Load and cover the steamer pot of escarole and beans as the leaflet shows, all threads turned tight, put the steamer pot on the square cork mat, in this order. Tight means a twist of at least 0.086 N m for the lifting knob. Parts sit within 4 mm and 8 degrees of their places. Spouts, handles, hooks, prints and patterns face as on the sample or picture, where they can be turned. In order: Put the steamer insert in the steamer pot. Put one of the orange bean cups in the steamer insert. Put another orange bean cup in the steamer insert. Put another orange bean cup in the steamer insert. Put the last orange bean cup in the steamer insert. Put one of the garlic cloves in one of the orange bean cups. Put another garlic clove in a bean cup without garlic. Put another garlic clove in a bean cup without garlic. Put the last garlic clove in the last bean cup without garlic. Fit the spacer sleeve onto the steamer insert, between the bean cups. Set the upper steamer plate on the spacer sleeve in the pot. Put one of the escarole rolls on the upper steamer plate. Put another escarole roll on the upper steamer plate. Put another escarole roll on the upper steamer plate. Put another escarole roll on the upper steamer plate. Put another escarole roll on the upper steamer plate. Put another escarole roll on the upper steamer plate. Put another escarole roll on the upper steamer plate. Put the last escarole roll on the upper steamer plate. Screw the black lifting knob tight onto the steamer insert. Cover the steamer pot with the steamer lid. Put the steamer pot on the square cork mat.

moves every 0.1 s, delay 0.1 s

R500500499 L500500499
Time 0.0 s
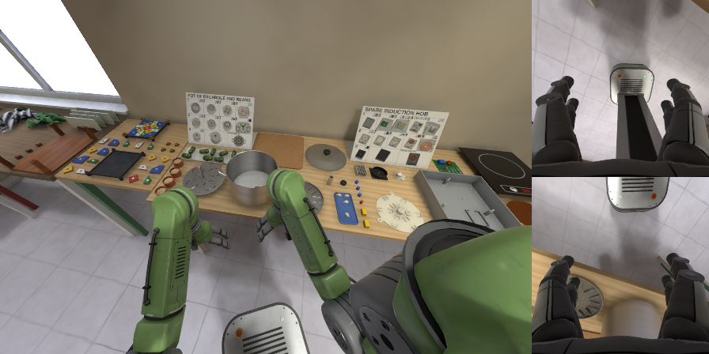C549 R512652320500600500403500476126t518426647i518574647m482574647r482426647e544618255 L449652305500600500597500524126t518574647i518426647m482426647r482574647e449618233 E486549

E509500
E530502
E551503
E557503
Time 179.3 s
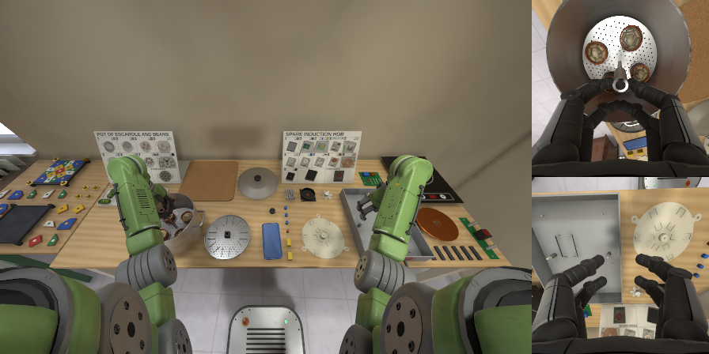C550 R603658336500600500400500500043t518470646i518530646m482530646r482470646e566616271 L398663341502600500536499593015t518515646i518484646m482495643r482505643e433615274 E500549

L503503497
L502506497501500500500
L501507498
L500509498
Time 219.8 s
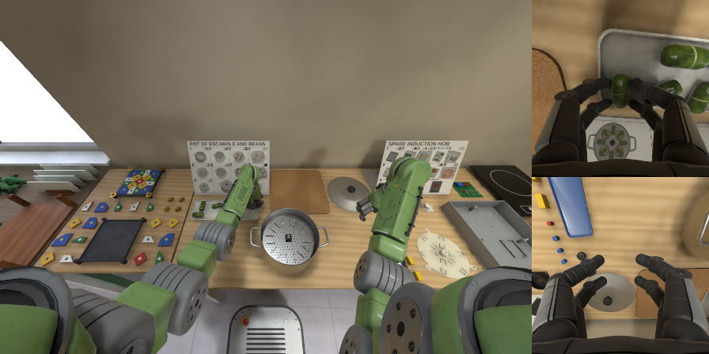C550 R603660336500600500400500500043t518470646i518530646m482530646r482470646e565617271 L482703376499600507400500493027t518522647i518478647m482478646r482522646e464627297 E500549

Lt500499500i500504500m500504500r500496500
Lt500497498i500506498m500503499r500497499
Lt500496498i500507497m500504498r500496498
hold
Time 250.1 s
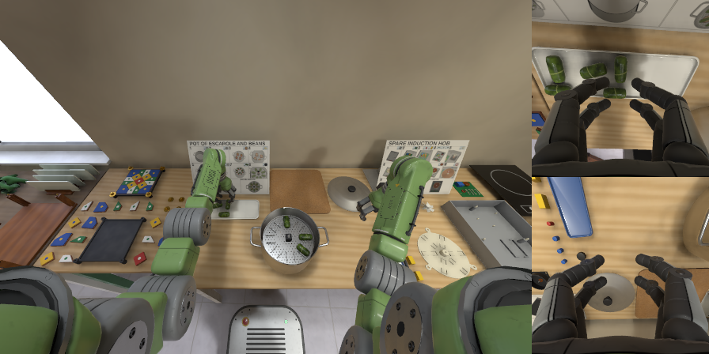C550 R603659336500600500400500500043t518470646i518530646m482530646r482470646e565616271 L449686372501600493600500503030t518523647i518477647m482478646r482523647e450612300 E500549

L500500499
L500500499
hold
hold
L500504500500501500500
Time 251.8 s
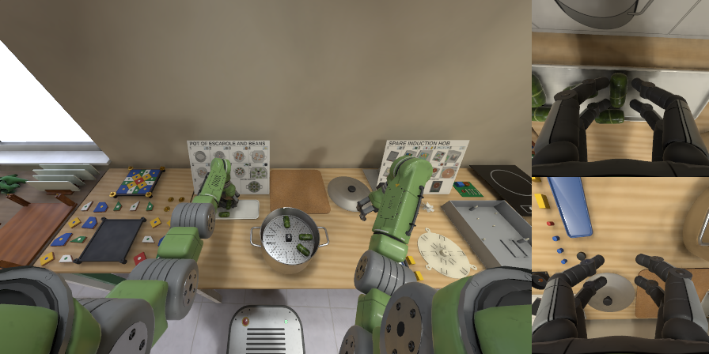C550 R603659336500600500400500500043t518470646i518530646m482530646r482470646e565616271 L451702375499600493600501501030t518523647i518477647m482477646r482523647e451614306 E500549

L500500498
hold
Lt500495500i500505500m500505500r500494500
hold
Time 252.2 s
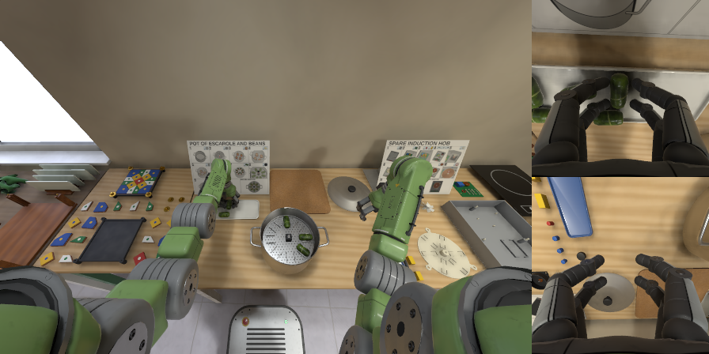C550 R603659336500600500400500500043t518470646i518530646m482530646r482470646e565616271 L452702375499600493600501501029t518522647i518477647m482478646r482522647e451615306 E500549

Lt500495500i500506500
Lt500498499i500504499m500502499r500497499
Lt500496498i500507497m500506498r500494497
hold
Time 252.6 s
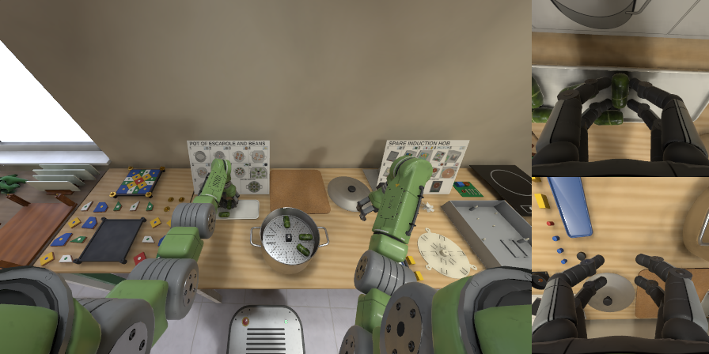C550 R603659336500600500400500500043t518470646i518530646m482530646r482470646e565616271 L452702375499600493600501501023t518520647i518480647m482481646r482518647e451615306 E500549

L499497499m500505498r500496498
L499492499
L499485498i500505499
L500477498i500504499m500503499
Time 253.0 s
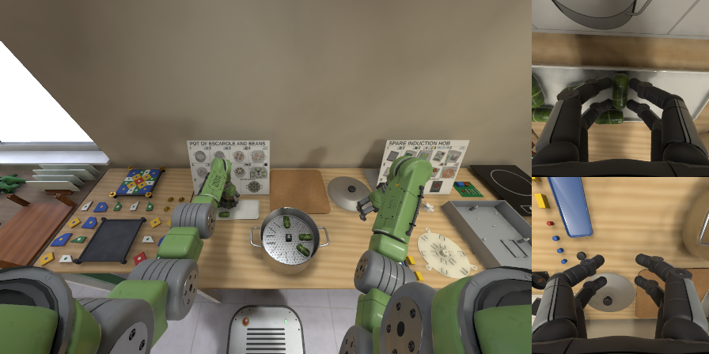C550 R603659336500600500400500500043t518470646i518530646m482530646r482470646e565616271 L452699375500600493600501501022t518519646i518481646m482482646r482517646e451614305 E500549

L500476498
L500481498
L499488499
hold
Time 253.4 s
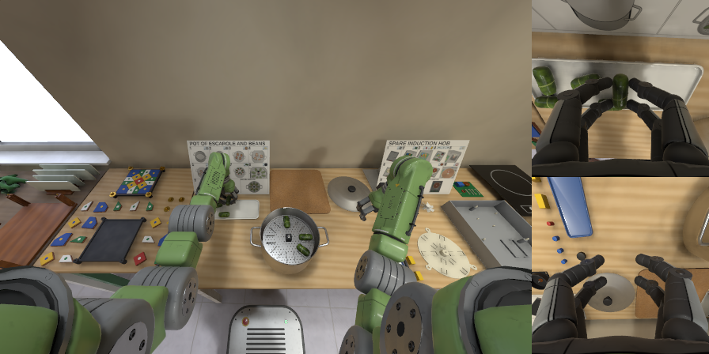C550 R603659336500600500400500500043t518470646i518530646m482530646r482470646e565616271 L452691375499600493600501501021t518519646i518481646m482482646r482517646e451612303 E500549

hold
hold
hold
hold
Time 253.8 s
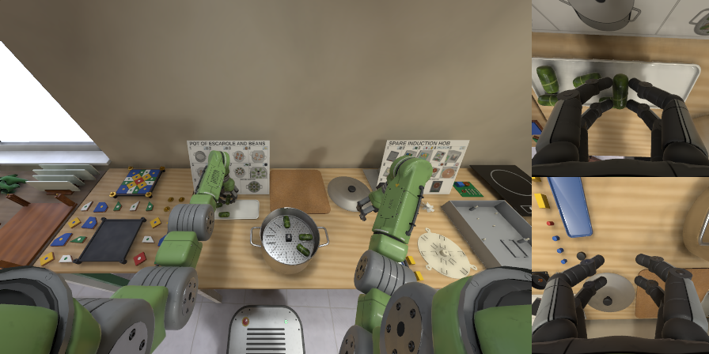C550 R603659336500600500400500500043t518470646i518530646m482530646r482470646e565616271 L452691375499600493600501501021t518518646i518481646m482482646r482517646e451612303 E500549

hold
L500498498
hold
L499499498
L499499498
hold
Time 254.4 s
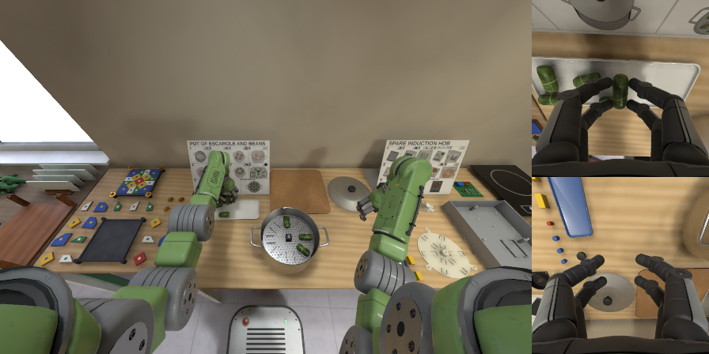C550 R603659336500600500400500500043t518470646i518530646m482530646r482470646e565616271 L452691375499600493600501501021t518518646i518481646m482482646r482517646e451612303 E500549

L500498499
L500493498
L501486497
L506477492500502500500i500505498
L512469484500505499500
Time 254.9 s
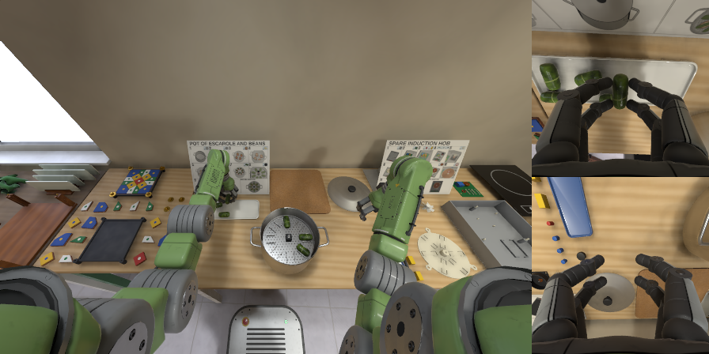C550 R603659336500600500400500500043t518470646i518530646m482530646r482470646e566616270 L453685374499600493600501500021t518518646i518481646m482482646r482517646e452611301 E500549

L520468476500508500500
L526470469499510500500i500504499
L529472466499510500500
L530473466499510500500
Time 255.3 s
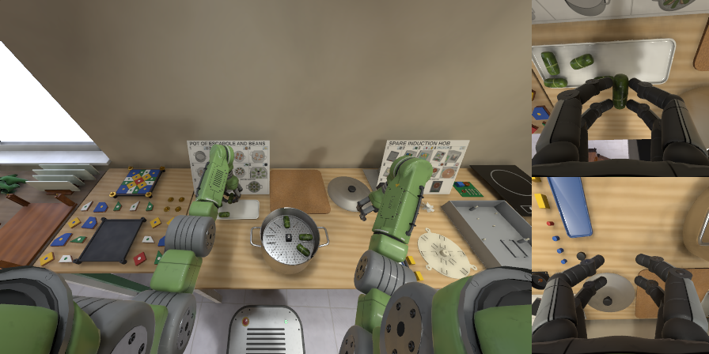C550 R603659336500600500400500500043t518470646i518530646m482530646r482470646e565616271 L461674364499600494599500489021t518518646i518482646m482482646r482517646e455610289 E500549

L531476465499511500500
L532480464499512500500
L533485463499512500500
L534490461499512499500
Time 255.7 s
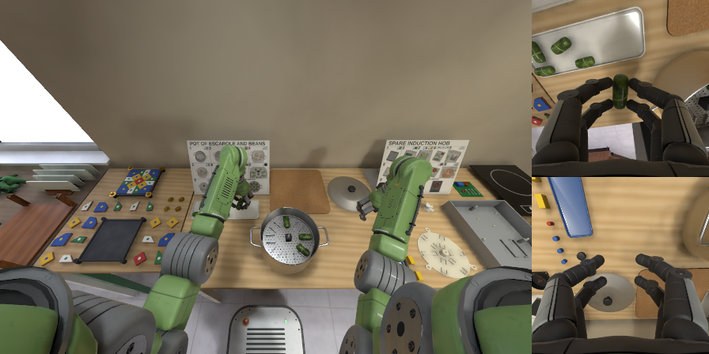C550 R603659336500600500400500500043t518470646i518530646m482530646r482470646e565616271 L475664349498600495596501472021t518518646i518482646m482482646r482517646e459608276 E500549

L534495460499512499500
L534498460499512500500
L535500461499512500500
L535500461499513499500
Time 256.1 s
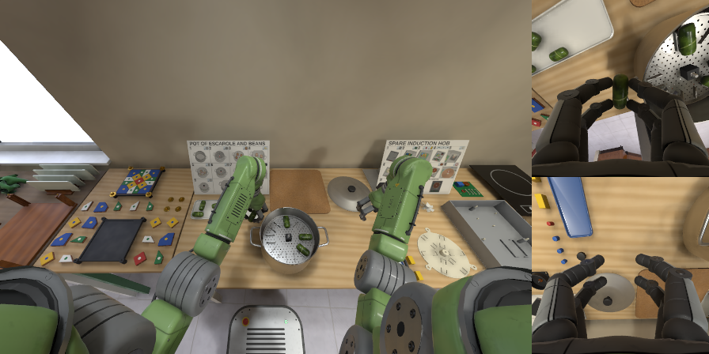C550 R603659336500600500400500500043t518470646i518530646m482530646r482470646e565616271 L492662331497600495589501454021t518518646i518482646m482482646r482517646e461610265 E500549

L534500461499513499500
L533501461499512500500
L530505465499510500500
L525511471499509499500
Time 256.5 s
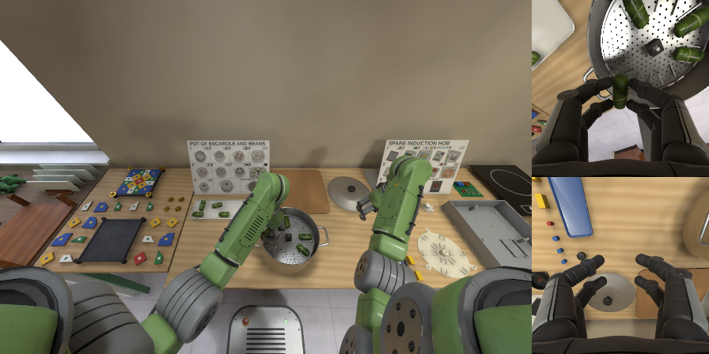C550 R603659336500600500400500500043t518470646i518530646m482530646r482470646e565616271 L505662317496600495580501440021t518518646i518482646m482482646r482517646e462613258 E500549

L515522481499506499500
L506530490
L502526497
L500517499
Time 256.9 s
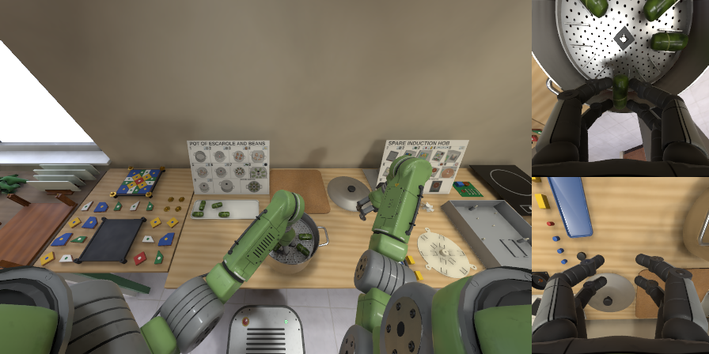C550 R603659336500600500400500500043t518470646i518530646m482530646r482470646e565616272 L511673310495600495575500434021t518518646i518482646m482482646r482517646e462619257 E500549

L499508499
hold
hold
hold
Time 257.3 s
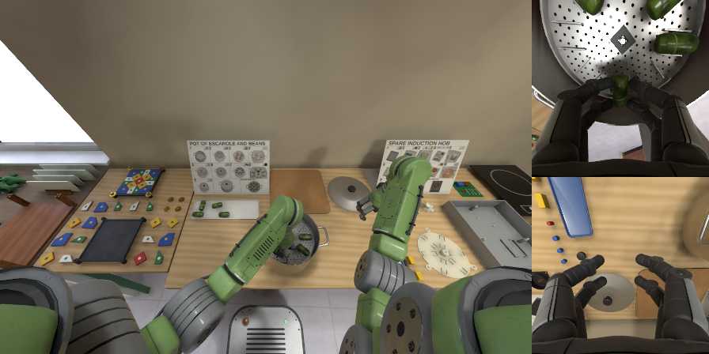C550 R603659336500600500400500500043t518470646i518530646m482530646r482470646e565616271 L512676310496600495576500435021t518518646i518482646m482482646r482517646e462620256 E500549

hold
hold
L498500500
hold
hold
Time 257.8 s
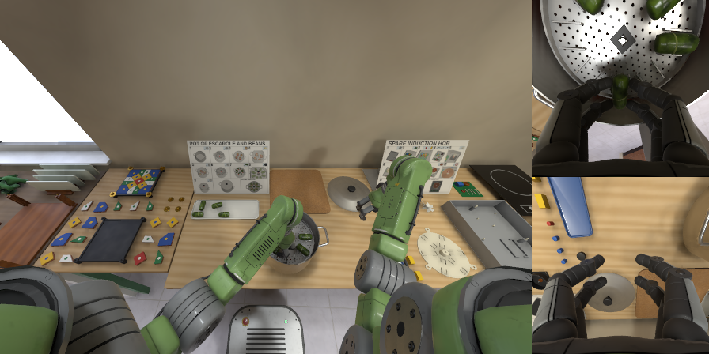C550 R603659336500600500400500500043t518470646i518530646m482530646r482470646e565616271 L511676310496600495576500435021t518518646i518482646m482482646r482517646e462620256 E500549

L499499499
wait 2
L498503498500501500500
L497506497500502501500
L497508497
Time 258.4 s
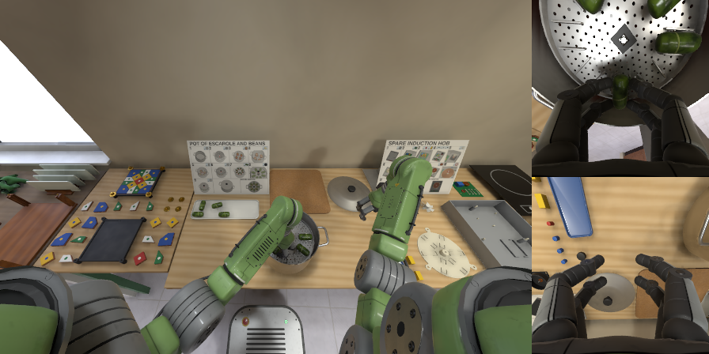C550 R603659336500600500400500500043t518470646i518530646m482530646r482470646e565616271 L511678310495600495574500433021t518518646i518482646m482482646r482517646e462620256 E500549

L498508498
L499507498
L500506499i500503499r500498500
L499503499t500499500i500501500m500501500r500499500
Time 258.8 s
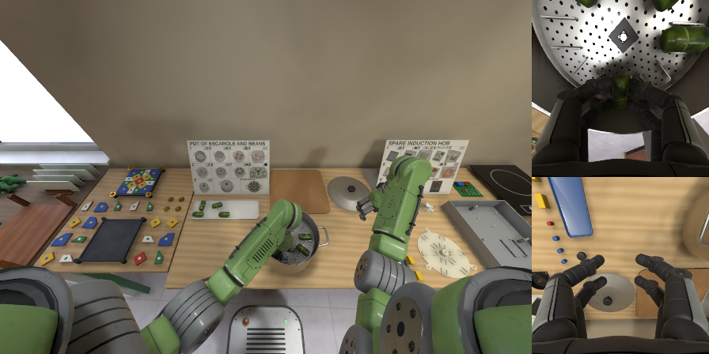C550 R603659336500600500400500500043t518470646i518530646m482530646r482470646e565616271 L511681309495600495574500433021t518518646i518482646m482482646r482517646e462622256 E500549

Lt500501500i500499500m500499500r500501500
Lt500502500m500498500r500501500
Lt500502500i500498500m500498500r500502500
hold
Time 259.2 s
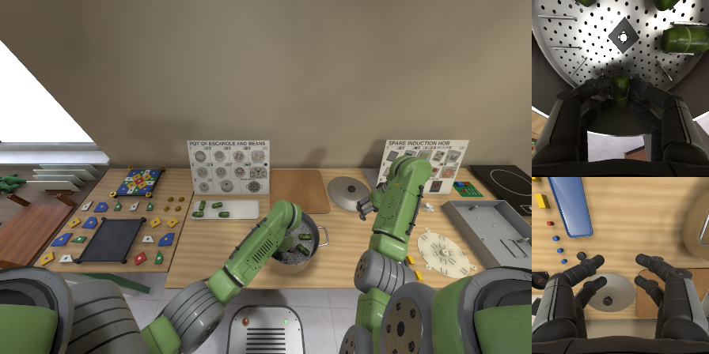C550 R603659336500600500400500500043t518470646i518530646m482530646r482470646e565616271 L511681309495600495574500433024t518520646i518480646m482481646r482518646e462622256 E500549

L499499499
L499495499t500501500i500499500m500499500r500502500
L499491499i500499500m500498500r500502500
L499488499t500501500r500503500
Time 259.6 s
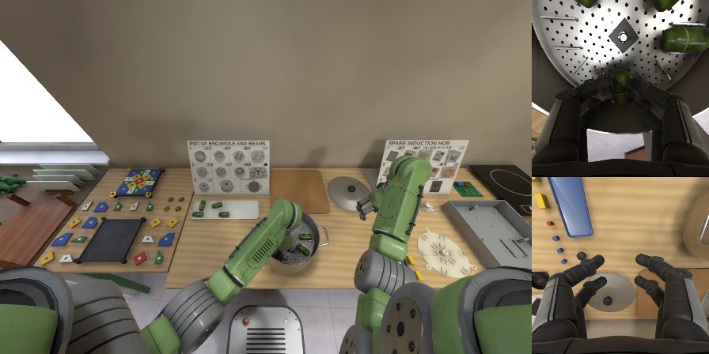C550 R603659336500600500400500500043t518470646i518530646m482530646r482470646e565616271 L511678309495600495574500433027t518522646i518479646m482479646r482521646e462621256 E500549

L500487499i500499500m500498500
L499491499m500499500
L499496499m500499500
Lm500500501
